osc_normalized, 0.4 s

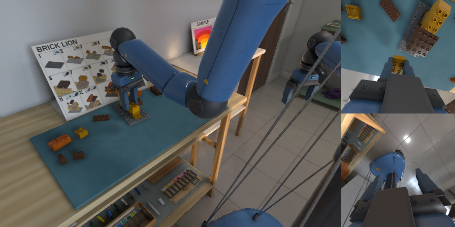R 246 -251 92, 0 0 -100, -21 -98 0, 94. L 438 373 112, -1 0 -100, 44 -90 -1, 30. Camera -216 516 539, 74 -34 -58, -41 -91 2

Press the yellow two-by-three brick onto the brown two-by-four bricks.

[0.000, 0.000, 0.000, 0.000, 0.000, 0.000, -1.00, 0.313, -0.150, 0.024, -0.002, 0.002, -0.326, 0.56]
